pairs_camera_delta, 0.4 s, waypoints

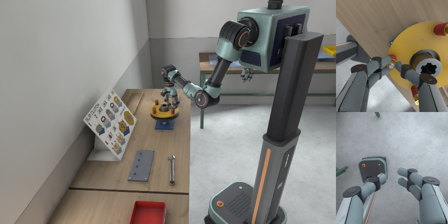R 567 -236 1674, 4 87 50, 79 -33 51, 22, tips 0 -20 145, 12 19 146, -12 19 147. L 27 -29 1447, 10 88 46, -72 -25 64, 7, tips 0 14 145, 12 -10 146, -12 -10 146. Base. Camera 1699, -4 -86 -50

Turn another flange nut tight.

R: position x=-1 y=+0 z=-1 rotation rx=+0.0 ry=+0.0 rz=-0.1 grip=-1 thumb thumb_x=+0 thumb_y=+0 thumb_z=+0 index index_x=+0 index_y=-1 index_z=-1 middle middle_x=+0 middle_y=-1 middle_z=-1 | L: position x=-1 y=+1 z=-1 rotation rx=-1.7 ry=-21.0 rz=-11.4 grip=+15 thumb thumb_x=+0 thumb_y=+8 thumb_z=+0 index index_x=+0 index_y=-11 index_z=+0 middle middle_x=+0 middle_y=-11 middle_z=+0 | base forward=+0 left=+0 turn_left=+0.0
